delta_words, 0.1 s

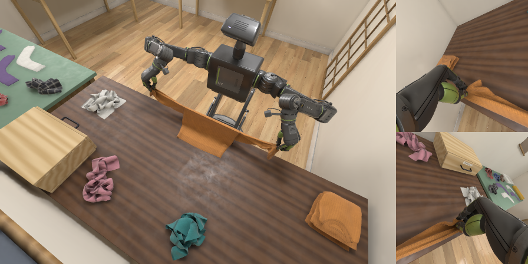R -234 715 776, 0 100 1, -96 0 -28, 0, tips 15 39 124, 22 53 126, 2 50 127, -13 47 122, -27 49 109. L 425 717 414, 1 100 0, -27 0 96, 0, tips 15 -39 125, 22 -51 126, 8 -51 125, -13 -47 122, -28 -49 109. Base. Camera 886, 4 83 56, 100 -5 0

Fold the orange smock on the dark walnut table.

R right 0t506541476i497474487m503486492r500500500l500501500 L right 0 tipaway 0t507457474i497525487m496512494r500500500l500500500 B500500500
